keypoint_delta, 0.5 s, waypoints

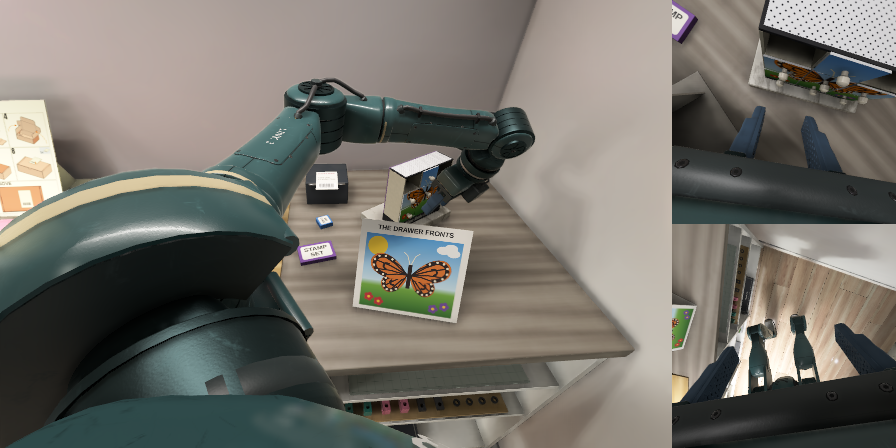R 370 157 33, 0 100 0, 55 0 -84, 110. L 217 375 508, -24 91 35, 81 -1 59, 43. Base. Head 57 40. Camera 508, 0 65 76, 100 0 0

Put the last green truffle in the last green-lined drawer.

R500500500 L393466491484506483505506461 B500500500 E500500
